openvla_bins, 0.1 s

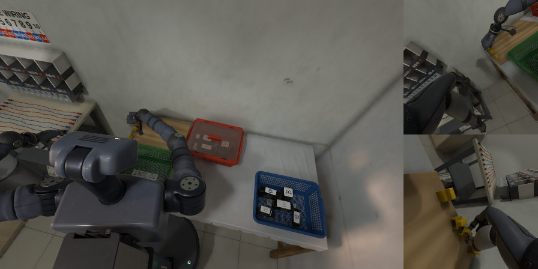R -438 -78 1280, 0 12 99, -100 -3 0, 1, tips 15 35 124, 16 59 125, 6 44 74, -10 40 66, -22 39 59. L -681 59 923, -1 60 80, -19 79 -59, 96, tips 15 12 123, 21 -106 124, 4 -106 125, -13 -107 122, -28 -104 102. Base. Camera 1780, 2 -60 -80

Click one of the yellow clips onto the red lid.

128 125 125 128 128 128 0 128 128 128 128 128 128 128 128 128 128 128 128 128 128 128 128 128 128 128 128 128 255 128 128 128 128 128 128 128 128 128 128 128 128 128 128 128 128 128 128
